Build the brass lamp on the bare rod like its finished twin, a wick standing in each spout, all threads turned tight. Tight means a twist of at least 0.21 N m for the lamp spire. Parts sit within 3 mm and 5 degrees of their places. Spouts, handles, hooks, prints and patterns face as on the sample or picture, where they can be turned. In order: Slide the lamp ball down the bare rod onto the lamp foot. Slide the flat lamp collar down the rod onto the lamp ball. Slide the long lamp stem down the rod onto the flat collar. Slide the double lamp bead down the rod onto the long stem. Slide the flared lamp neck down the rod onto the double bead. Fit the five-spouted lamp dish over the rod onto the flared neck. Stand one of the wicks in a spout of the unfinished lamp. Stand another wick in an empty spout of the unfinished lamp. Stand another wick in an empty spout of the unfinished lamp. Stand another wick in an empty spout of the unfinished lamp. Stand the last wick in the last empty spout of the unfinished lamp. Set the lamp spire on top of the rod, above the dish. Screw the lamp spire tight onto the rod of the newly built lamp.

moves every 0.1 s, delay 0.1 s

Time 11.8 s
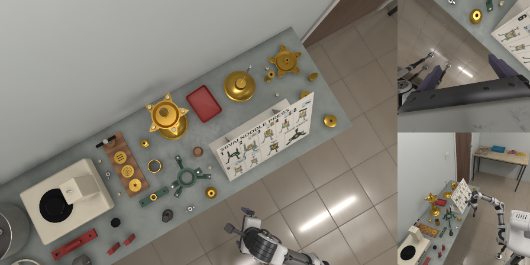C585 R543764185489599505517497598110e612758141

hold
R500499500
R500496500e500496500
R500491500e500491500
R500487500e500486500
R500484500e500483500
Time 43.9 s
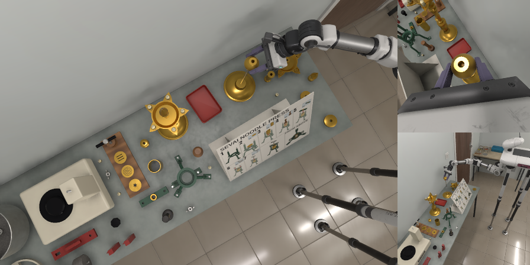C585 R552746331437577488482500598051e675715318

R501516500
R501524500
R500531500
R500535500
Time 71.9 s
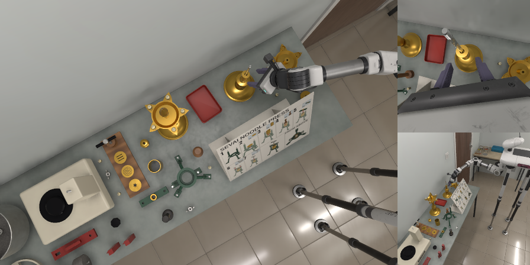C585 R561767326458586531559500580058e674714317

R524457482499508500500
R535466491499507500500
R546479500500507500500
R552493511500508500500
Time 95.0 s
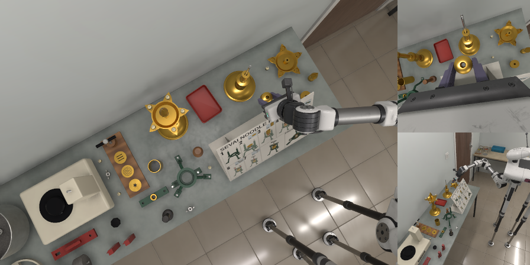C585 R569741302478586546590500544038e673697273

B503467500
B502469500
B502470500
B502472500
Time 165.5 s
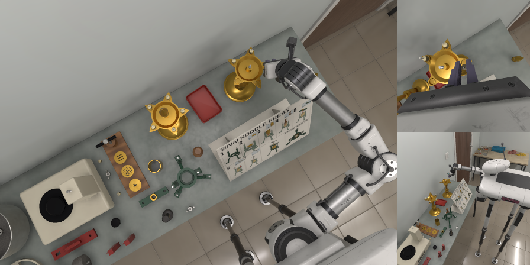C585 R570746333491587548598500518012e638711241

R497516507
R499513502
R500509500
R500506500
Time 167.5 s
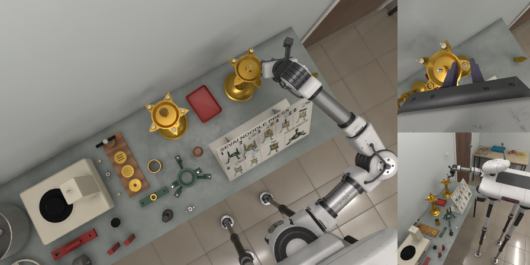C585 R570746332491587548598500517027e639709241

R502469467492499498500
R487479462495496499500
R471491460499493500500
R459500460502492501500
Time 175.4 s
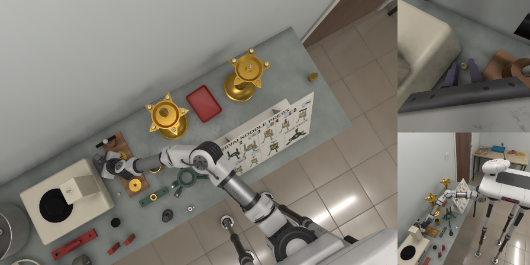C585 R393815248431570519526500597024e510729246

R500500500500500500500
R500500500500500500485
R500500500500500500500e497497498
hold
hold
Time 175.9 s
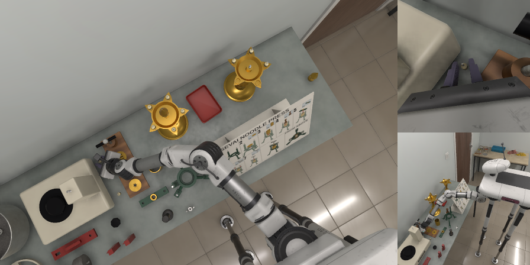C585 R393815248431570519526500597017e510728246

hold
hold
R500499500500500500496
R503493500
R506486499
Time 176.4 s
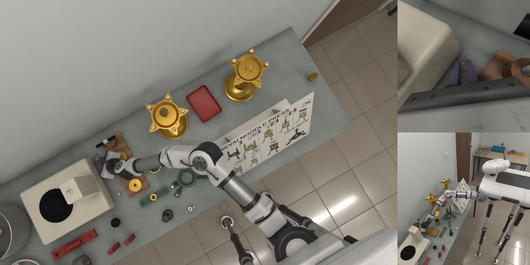C585 R393814248431570519526500597012e510728246

R509479498
R511475496
R514470496e513472509
R516465496e515469509
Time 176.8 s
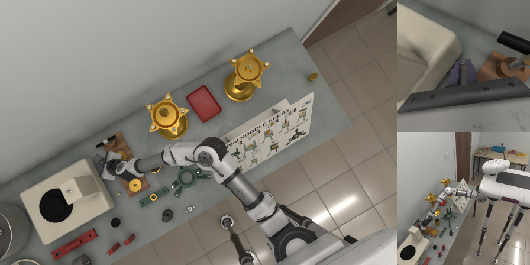C585 R398804247431570519526500596012e515719250

R520459496e519464509
R523457496e523462509
R529457500500502500500e528468512
R534459504500505500500e536478517
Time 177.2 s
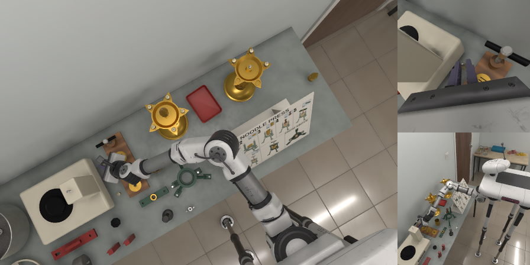C585 R407786246431570520528500596012e525704254

R540463509500507500500e542488521
R543466513500509500500e545494521
R545467516500510500500e546496519
R546468516500511500500e546499517
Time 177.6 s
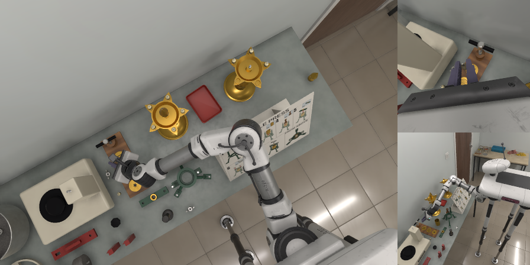C585 R425772249434569528539500592012e543700262

R546467516500511500500e544495512
R546468516500511500500e544498510
R546468516500511499500e543496507
R547468517499511499500e545502507
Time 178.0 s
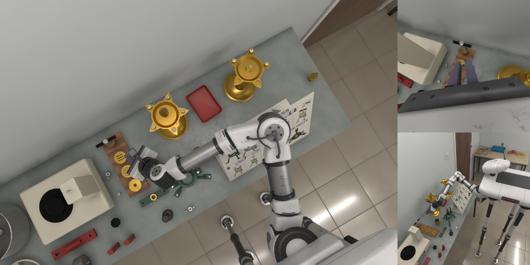C585 R445759255439570538552500585012e562699266

R547468517500511500500e544497503
R547468516500511500500e543499501
R547468516500511500500e542501499
R547469516499511500500
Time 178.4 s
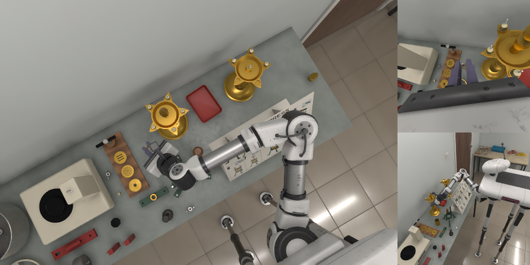C585 R464746260445570546565500576012e580699267

R547470518499511500500
R548472520500511499500
R549480524499511498500
R549489530498511498500
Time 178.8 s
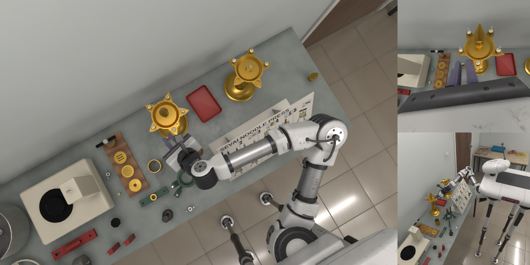C585 R484735268454571554575500566012e598695262

R548499534499512499500
R548505535500513500500
R548508534501513500500
R548509534501513500500
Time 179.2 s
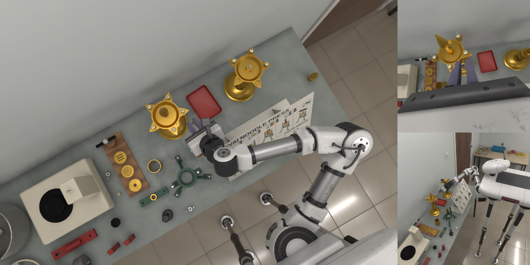C585 R505736281464571560586500552012e616699256

R548509535501513501500
R548509535500513501500e535508479
R548509534501513500500e531507479
R548508533501512500500e527507479
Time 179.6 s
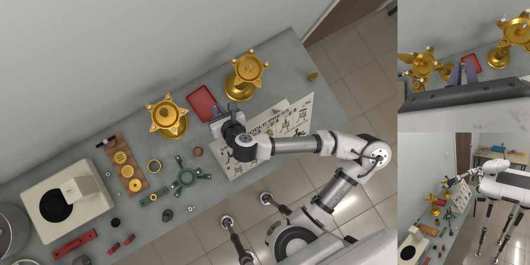C585 R525739294475570566594500535012e630703247

R544508531501512500500e523509483
R539507528500511500500
R529505520500508500500
R520504514500505500500
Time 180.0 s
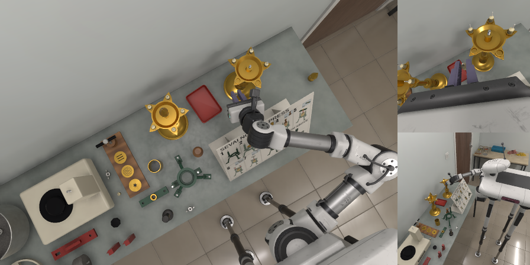C585 R542742305485570570598501521012e638706241

R512502508501503500500
R507501505501502500500
hold
hold
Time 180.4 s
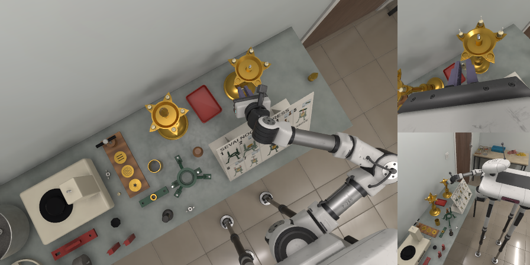C585 R545743307487569571598500518012e639707239

R500500500
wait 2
R499502506
R497505512
R496509520
R495511524
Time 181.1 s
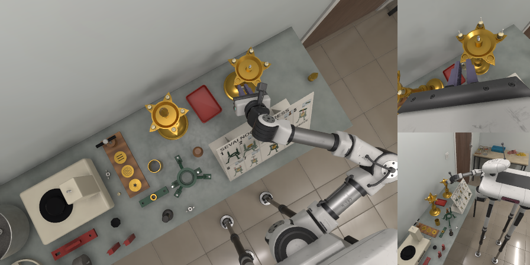C585 R545744310487569571598500518012e638708241

R495512522
R496513516
R499513509
R499511503500500500500
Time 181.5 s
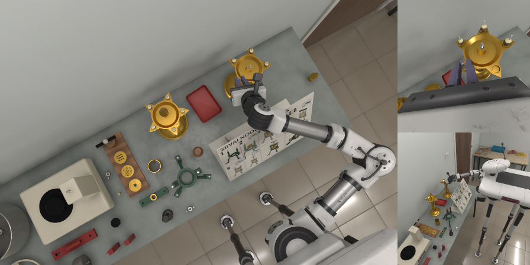C585 R543750319487569571598500518012e635712245

R500508500
R500506500
R500503500
hold
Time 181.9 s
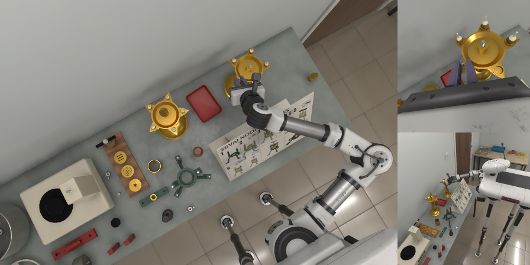C585 R543753319487569571598500518012e635713245

hold
R500500500500500500515
hold
hold
hold
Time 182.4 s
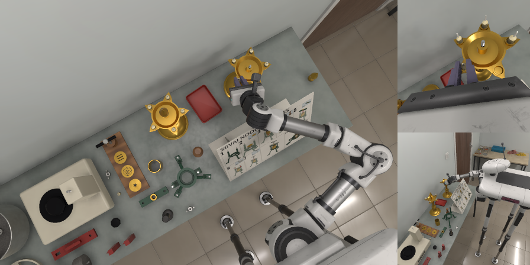C585 R543753319487569571598500518025e635713245

hold
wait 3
R500493498
R501485495500500500503
R503475490500498500500e505484491
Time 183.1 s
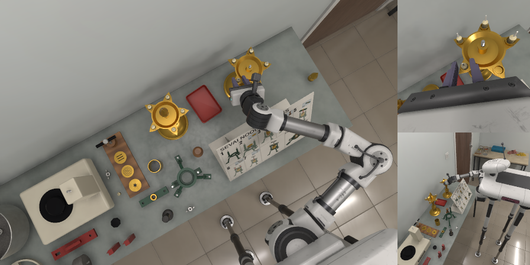C585 R543751319487569571598500518027e635712245

R505469485499494499500
R509463478498490499500
R512459472498486499500
R514456468498484499500
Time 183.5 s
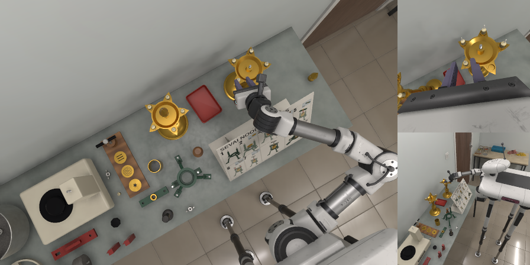C585 R545740313482571568597500525030e639706239

R513455466498483499500
R510457465498482498500
R505461463498481498500
R491473460498481498500
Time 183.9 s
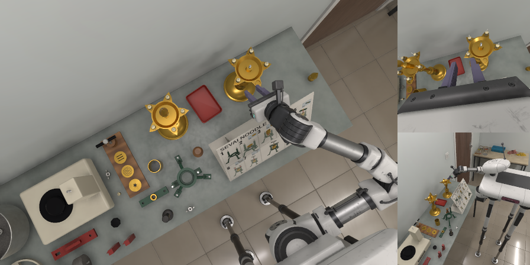C585 R550720297466574558586499551030e648704226

R477486459498481498500
R464503462498484499500
R456515466498486499500
R453521469499488499500
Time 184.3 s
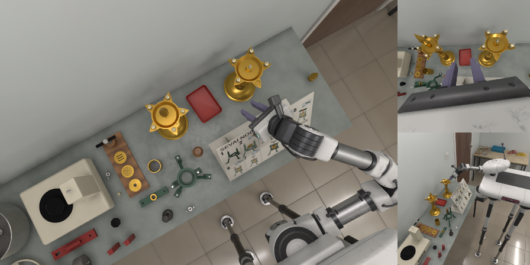C585 R541715283456576548573500568030e647704228

R453522470499489500500
R453522470499489500500
R453522470499489500500
R453522470500489500500
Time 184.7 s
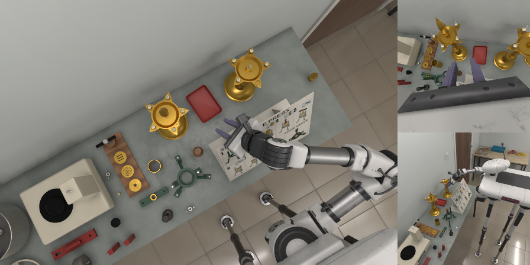C585 R521724271449577539561500579030e638702238

R453521470500489500500
R454521470499489500500
R454522470499489499500
R454522470500489499500
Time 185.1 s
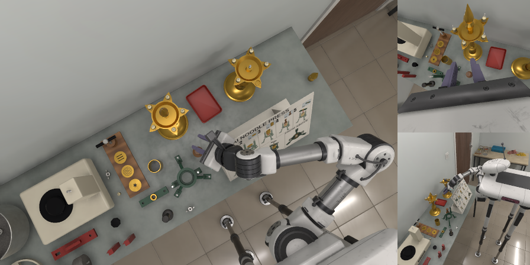C585 R499734257444578529546500589030e619697253

R454521470500489500500
R454521470499489500500
R454522470499489500500e446506521
R454522470500489500500
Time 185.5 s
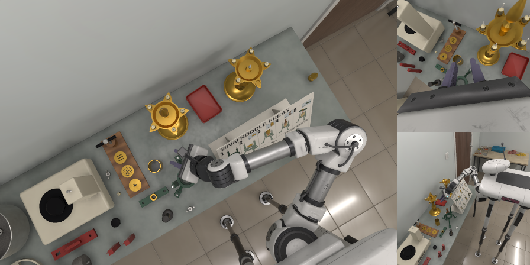C585 R480743246441578520532500595030e598697263

R455522470500489499500
R455521471500489499500
R455522471500489500500
R456524472500489500500
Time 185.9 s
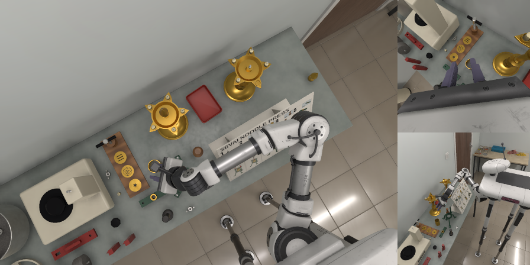C585 R461752234439579510516500599030e574700268

R457526473500487499500
R458529475500485498500
R460533478500483497500
R465535482500482497500
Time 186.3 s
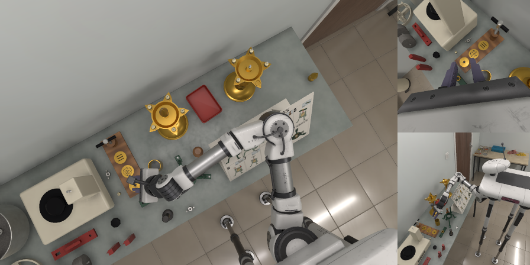C585 R445762224440580500499500600030e558706268

R470536486501481497500
R474536488502481496500
R475536489502481496500
R477534490502482497500
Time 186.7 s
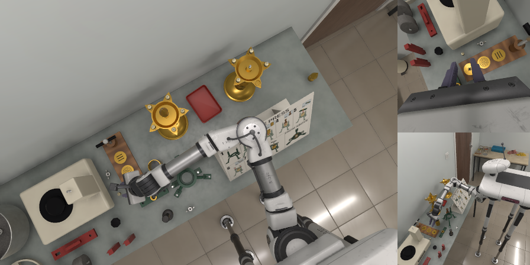C585 R430779217448584483469500595030e539719265

R479530491501485497500
R484523493501489498500
R489516495501492499500
R494509498501495499500
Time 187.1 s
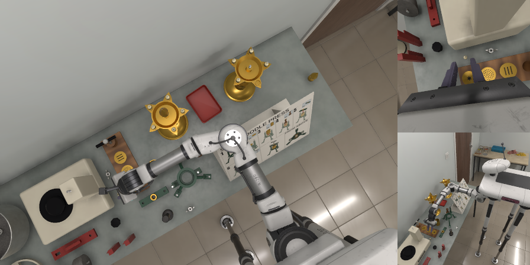C585 R422790214456586475450500587030e530727261

R497504499501497500500
R499502499
R500501500500500500500
R500500500
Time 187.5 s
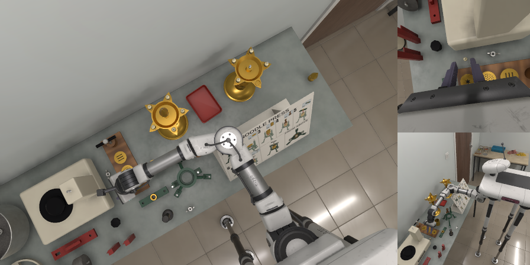C585 R421792213458587474447500585030e529728260

hold
hold
Re499491500
R500500499
R500500498e493464494
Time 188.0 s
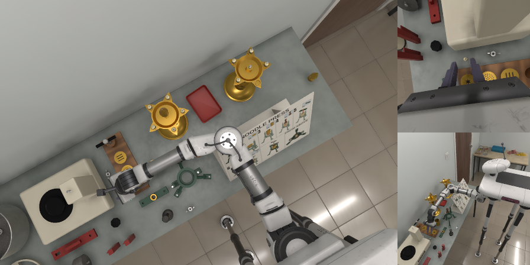C585 R421792213458587474447500585030e528726260

R500501498500499500500e491451490
R499499500e490453487
Re491465487
R500501500e491467485
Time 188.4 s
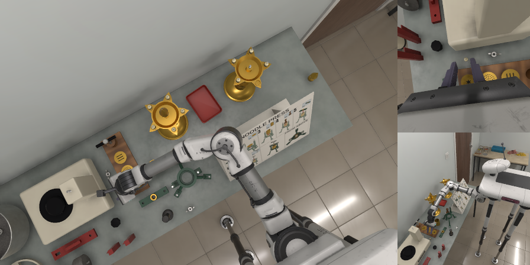C585 R421792213458587473447500585030e524708255

Re491470484
Re492478486
hold
hold
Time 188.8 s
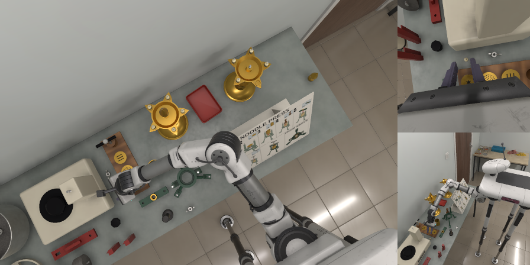C585 R421792213457587473447500585030e522699251

hold
R499506499
R498513498
R496523496
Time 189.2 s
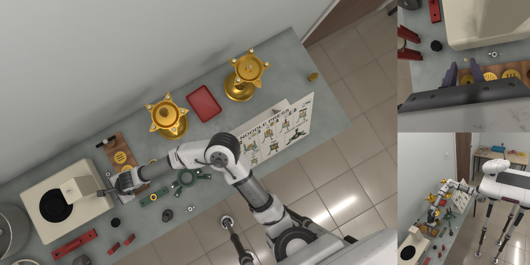C585 R420793213458587473447500585030e521699250

R494529495
R494533495
R493531496
R494527496
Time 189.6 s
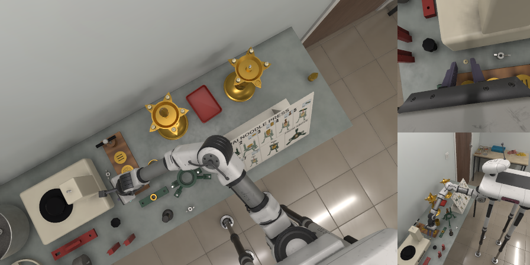C585 R418805211458587473447500585030e517706249

R495521496
R497516497501501499500
R497513498
R498509499500500500500
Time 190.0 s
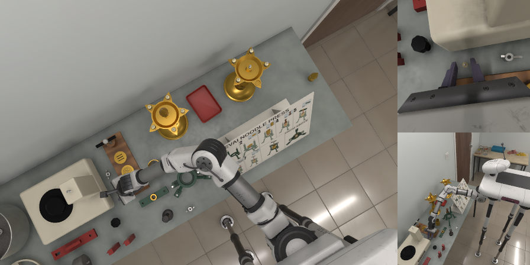C585 R416814210458587474447500585030e512713246

R499506499
R499502500
hold
hold
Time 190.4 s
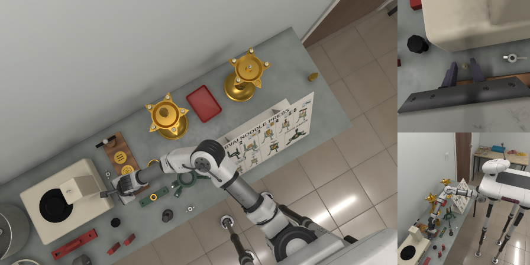C585 R415816210458587474447500585030e511715246

hold
R500500500500500500479
hold
hold
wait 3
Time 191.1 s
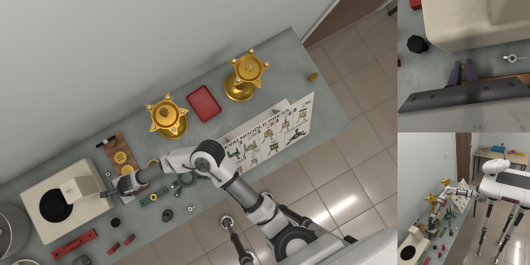C585 R415816210458587474447500585013e511715246

R501496501
R503489502500500500496
R506478504
R509467506500501500500
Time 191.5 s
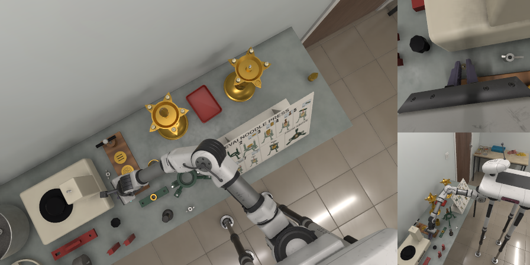C585 R416813210458587474447500585012e512713247

R515460511500502499500
R520456515500504499500e529469514
R524455519500506499500e537475519
R526455521501507499500e542483522
